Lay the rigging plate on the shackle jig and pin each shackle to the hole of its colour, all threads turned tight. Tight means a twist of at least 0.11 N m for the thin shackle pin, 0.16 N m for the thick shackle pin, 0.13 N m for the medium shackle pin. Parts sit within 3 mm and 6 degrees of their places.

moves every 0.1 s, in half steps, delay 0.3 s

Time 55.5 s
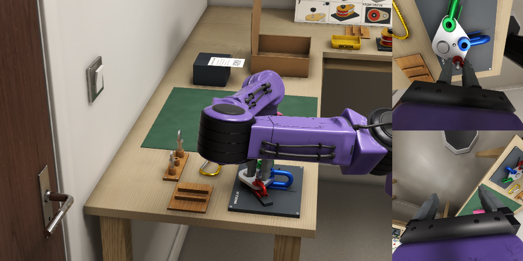C527 R628626613500600500412500453094e711584616 L537696581500600500585500447026e513628501

L500500500500354500500
L500500500500354500500
L500498500500354500500e501494502
L500498500500354500500
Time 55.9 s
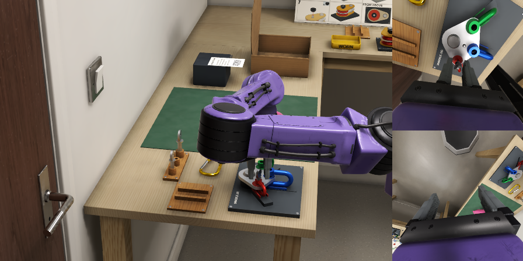C527 R629626613500600500412500453094e711584616 L537696581500600500599500513026e513627501

L500500500500354500500
L500500500500354500500
L500500500500354500500
L502498499500352500500e503490501
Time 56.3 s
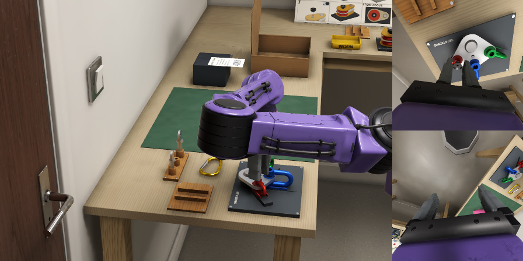C527 R629626613500600500411500453094e711584616 L537696581500600500552500585026e513625501

L500498500498352501500
L500498500500354500500
L500500500500354500500e503486507
L500500500500354500500
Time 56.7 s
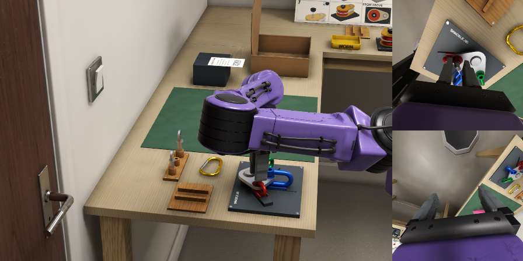C527 R629626613500600500411500453094e711584616 L537696581500600500455500589026e514623502

L502500499500354500500
L500498500500354500500e504478505
L500498500500354500500
L500498500500354500500
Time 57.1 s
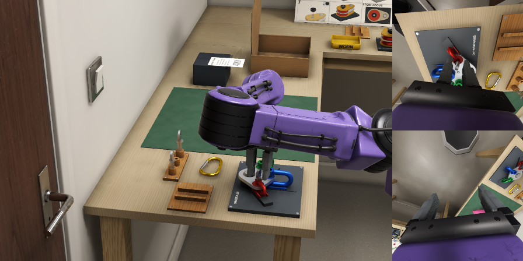C527 R629626613500600500412500453094e711584616 L537696581500600500405500531026e514620502

L500500500500354500500e508474508
L500500500500354500500
L500500500500352500500e510472507
L500498500500352500500
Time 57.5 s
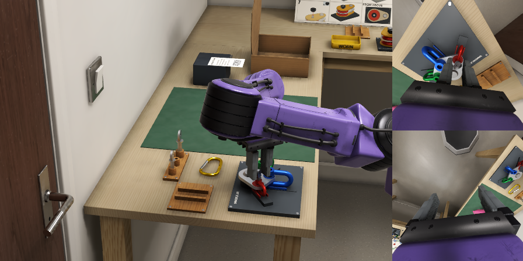C527 R629626613500600500411500453094e711584616 L537695581500600500416500445026e515616503

L502498499500354500500e516460511
L500498500500362500500
L500500500500404500500
L500500500500452500474
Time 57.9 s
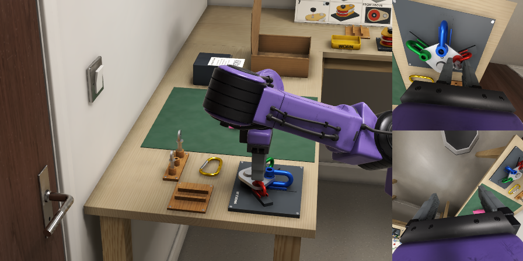C527 R629626613500600500412500453094e711584616 L537695581500600500503500400026e518608506

hold
hold
hold
hold
